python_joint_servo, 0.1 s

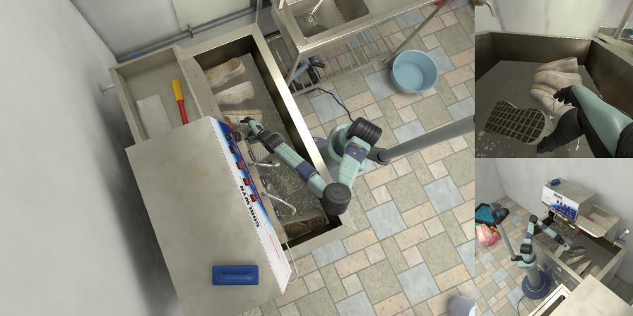R joints 100 -70 110 115 80 15 43, 546 142 175, 48 23 -85, 47 -88 3, 96, tips 15 -9 124, 21 102 125, 4 102 126, -13 103 122, -27 100 105. Camera 424 536 1627, 7 -17 -98, -93 -38 0
arm.servo_j([1.744, -1.214, 1.925, 2.002, 1.397, 0.258, 0.748])
arm.gripper.move(0.096)
arm.move_thumb(0.015, -0.009, 0.124)
arm.move_index(0.021, 0.102, 0.125)
arm.move_middle(0.004, 0.102, 0.126)
arm.move_ring(-0.013, 0.103, 0.122)
arm.move_little(-0.027, 0.100, 0.105)

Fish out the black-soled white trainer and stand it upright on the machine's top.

arm.servo_j([1.796, -1.291, 1.971, 1.901, 1.382, 0.257, 0.819])
arm.move_thumb(0.015, -0.008, 0.124)
arm.move_ring(-0.013, 0.102, 0.122)
arm.move_little(-0.028, 0.101, 0.104)
